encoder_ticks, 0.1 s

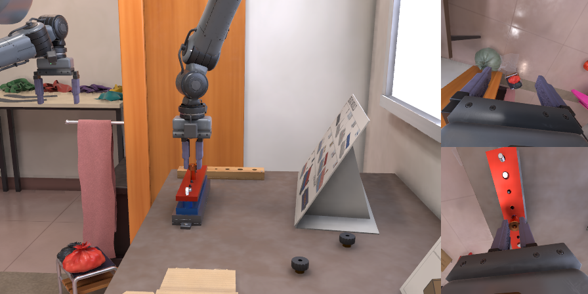R joints 27 92 -78 116 -42 -19 -67, 218 -473 115, 0 0 -100, -11 -99 0, 22. L joints 26 -13 -43 86 21 -115 24, 457 -76 249, 0 0 -100, 0 100 0, 94. Torso joints 560. Base. Camera -973 -480 466, 97 -5 -25, -5 -100 0
2355,3093,1162,3371,1574,1837,1283,22,2347,1902,1561,3025,2291,738,2323,94,560,0,0,2048

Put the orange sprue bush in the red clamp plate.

2352,3086,1160,3363,1580,1835,1279,0,2347,1902,1561,3025,2291,738,2323,94,560,0,0,2048
